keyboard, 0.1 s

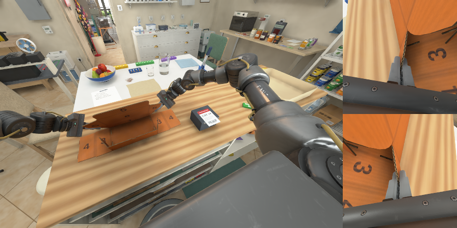R -98 503 527, -70 69 -18, -64 -50 58, 2. L -404 502 385, 59 69 42, 3 50 -86, 2. Base. Head -24 46. Camera 546, 0 72 69, 100 0 0

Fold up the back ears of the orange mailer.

R> d1 f1 s4 i6 q1 j2 x2 L> d2 f2 s3 i6 e1 j4 x2
